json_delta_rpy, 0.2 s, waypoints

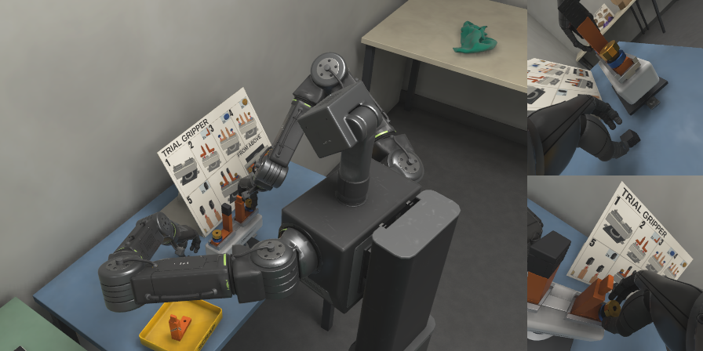R 438 -56 905, -1 0 -100, 98 -18 -1, 26, tips 11 20 105, 20 59 105, 5 59 106, -8 33 51, -18 33 46. L 479 141 813, 0 0 -100, -17 98 0, 27, tips 12 -20 104, 20 -59 106, 5 -59 105, -8 -34 55, -18 -33 50. Base. Camera -456 753 2035, 55 -53 -65, -70 -71 -1

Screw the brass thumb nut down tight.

{"right": {"position": {"x": -0.6, "y": -1.9, "z": 0.3}, "rotation": {"roll": 0.3, "pitch": 0.0, "yaw": 33.5}, "grip": 0.38, "thumb": {"thumb_x": -0.1, "thumb_y": -2.4, "thumb_z": 0.0}, "index": {"index_x": 0.1, "index_y": 2.2, "index_z": 0.0}, "middle": {"middle_x": -0.1, "middle_y": 1.2, "middle_z": -0.1}, "ring": {"ring_x": -0.1, "ring_y": 0.5, "ring_z": -0.3}, "little": {"little_x": 0.3, "little_y": 0.0, "little_z": 0.1}}, "left": {"position": {"x": 0.2, "y": -1.2, "z": 0.1}, "rotation": {"roll": 0.1, "pitch": 0.0, "yaw": 0.0}, "thumb": {"thumb_x": 0.1, "thumb_y": 0.1, "thumb_z": 0.0}, "index": {"index_x": 0.0, "index_y": 0.1, "index_z": 0.0}, "middle": {"middle_x": 0.0, "middle_y": -0.2, "middle_z": 0.1}, "ring": {"ring_x": 0.0, "ring_y": 0.0, "ring_z": -0.2}, "little": {"little_x": 0.2, "little_y": 0.0, "little_z": 0.1}}, "base": {"forward": 0.1, "left": 0.0, "turn_left": 0.0}}
